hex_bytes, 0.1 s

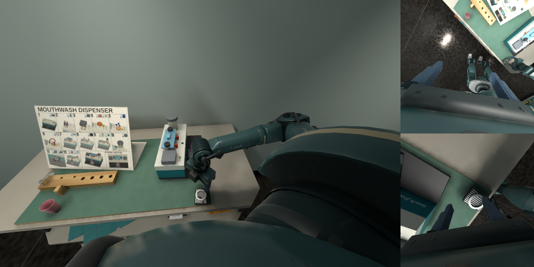R -1 535 280, -2 100 -2, 73 0 -68, 68. L -436 -2 54, 0 100 0, 82 0 57, 110. Base. Head -35 42. Camera 618, 0 67 74, 100 0 0

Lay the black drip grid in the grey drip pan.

7AF85785780582277962D800800800800800800000800800800800800
